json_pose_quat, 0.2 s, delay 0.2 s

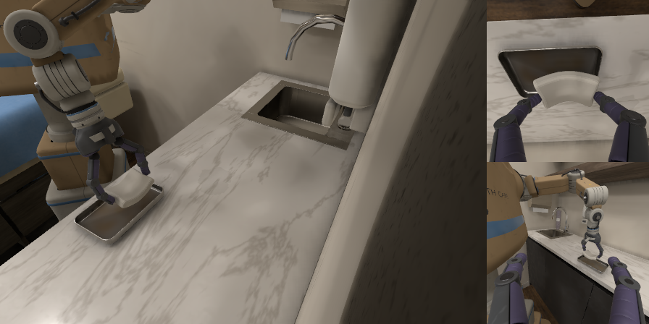R 282 -110 1125, 2 100 -7, 100 -2 7, 126, tips 0 -74 146, 0 74 147. L 452 229 975, 24 25 -94, -71 70 1, 83, tips 0 49 146, 0 -50 146. Camera 929 341 1400, -73 23 -64, 28 96 3
{"right": {"position": [0.282, -0.110, 1.125], "rotation": [0.458, -0.504, -0.530, -0.506], "gripper": 0.126, "thumb": [0.000, -0.074, 0.146], "index": [0.000, 0.074, 0.147]}, "left": {"position": [0.452, 0.229, 0.975], "rotation": [0.160, -0.378, 0.909, 0.070], "gripper": 0.083, "thumb": [0.000, 0.049, 0.146], "index": [0.000, -0.050, 0.146]}}

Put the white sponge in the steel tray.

{"right": {"rotation": [0.457, -0.504, -0.530, -0.506]}, "left": {"position": [0.464, 0.201, 0.974], "rotation": [0.162, -0.377, 0.910, 0.066], "gripper": 0.079, "thumb": [0.000, 0.048, 0.146], "index": [0.000, -0.047, 0.146]}}
